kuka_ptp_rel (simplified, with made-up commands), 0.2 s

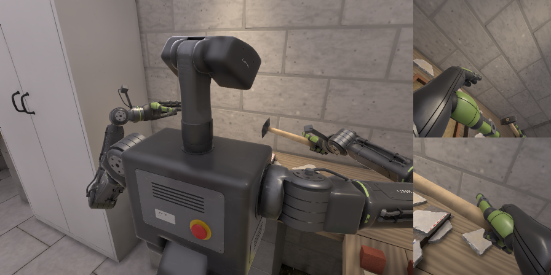R joints 78 65 -79 116 51 -42 69, 543 -194 151, 26 41 -87, 96 1 29, 0, tips 65 97 77, 21 34 65, 6 35 56, -11 33 52, -28 41 69. L joints 6 40 43 127 92 -68 74, 404 315 323, 35 -94 0, -93 -35 6, 96, tips 15 12 123, 21 -106 124, 4 -106 125, -13 -107 122, -28 -104 102. Torso joints 343. Base. Camera -377 -230 603, 81 42 -41, 45 -89 -2

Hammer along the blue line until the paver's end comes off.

R: PTP_REL {A1 -0.66, A2 1.07, A3 3.09, A4 2.09, A5 -2.39, A6 1.49, A7 5.48}
